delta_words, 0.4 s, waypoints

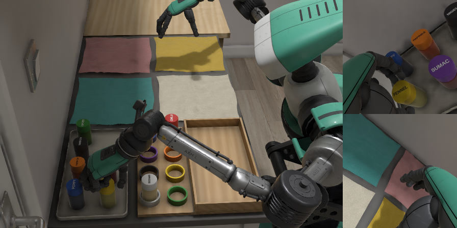R 33 702 1296, 0 100 0, -100 0 -7, 96, tips 15 -12 123, 21 106 124, 4 106 125, -13 107 122, -28 104 102. L -144 789 710, 0 100 0, 100 0 7, 48, tips 15 -15 124, 24 -78 125, 6 -78 125, -10 -40 66, -21 -39 60. Base. Camera 863, 1 63 78, 100 -1 0

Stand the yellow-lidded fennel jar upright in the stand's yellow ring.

R right 0 L right 0 close 10t500495500i500505500m500505500r500500500l500500499 B500500500
